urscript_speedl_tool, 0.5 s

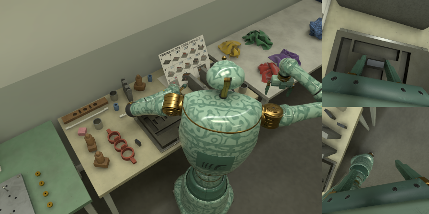R 638 1114 1043, 0 100 -1, 98 -1 -19, 110. L 103 1357 1190, 35 91 24, 56 0 -83, 52. Base. Camera 2221, -3 76 65, 100 4 0

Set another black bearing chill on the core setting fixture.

speedl(in_tool([0.026, -0.024, -0.005, 0.00, 0.00, -0.33]), a=5) # right
rq_move(88) # right
speedl(in_tool([0.022, 0.000, -0.051, 0.00, 0.00, 0.00]), a=5) # left
rq_move(133) # left
set_base([0.000, 0.000, 0.000])
